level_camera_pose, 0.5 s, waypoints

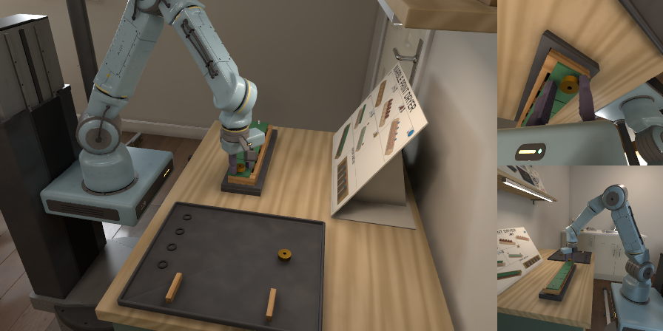R -24 507 806, 0 100 0, -81 0 -59, 37. Base. Camera 575, 1 53 85, 100 -2 0
R494627451500600500419500441037 B500500500

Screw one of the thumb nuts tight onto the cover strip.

R497627449500600500496500400037
